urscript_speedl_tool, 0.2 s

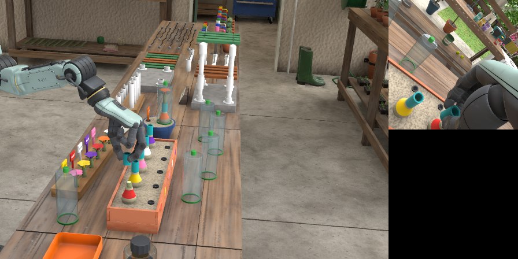R -155 633 1368, 3 98 -17, 99 -5 -16, 11, tips 20 42 148, 31 71 149, 7 72 149, -14 52 67. Base. Camera 817, 2 37 93, 100 -5 0

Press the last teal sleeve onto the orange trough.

speedl(in_tool([-0.124, 0.058, 0.068, 0.05, -0.04, 0.33]), a=5)
rq_move(254)
set_thumb([0.000, 0.000, 0.000])
set_index([0.000, 0.000, 0.000])
set_middle([0.000, 0.000, 0.000])
set_ring([0.000, 0.000, 0.000])
set_base([0.000, 0.000, 0.00])
